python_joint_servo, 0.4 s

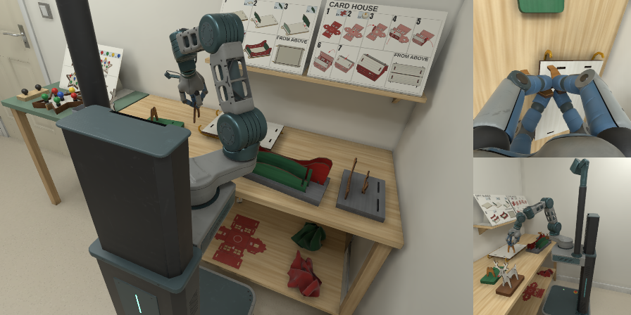R joints 32 -94 17 103 27 43 78, 510 236 993, 40 5 -91, 73 -62 29, 8, tips 0 -12 158, 13 0 157, 0 15 157, -15 0 158. Torso joints 588. Base. Camera -476 -316 1487, 78 27 -57, 37 -93 6
arm.servo_j([0.562, -1.642, 0.301, 1.793, 0.467, 0.742, 1.368])
arm.gripper.move(0.008)
arm.move_thumb(0.000, -0.012, 0.158)
arm.move_index(0.013, 0.000, 0.157)
arm.move_middle(0.000, 0.015, 0.157)
arm.move_ring(-0.015, 0.000, 0.158)
torso.move(0.588)
base.move(0.000, 0.000, 0.000)

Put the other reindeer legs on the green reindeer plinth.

arm.servo_j([0.327, -1.485, 0.524, 1.561, 0.502, 0.752, 1.395])
arm.gripper.move(0.000)
arm.move_thumb(-0.001, 0.001, 0.151)
arm.move_index(-0.003, -0.001, 0.147)
arm.move_middle(-0.003, -0.003, 0.147)
arm.move_ring(0.005, -0.001, 0.147)
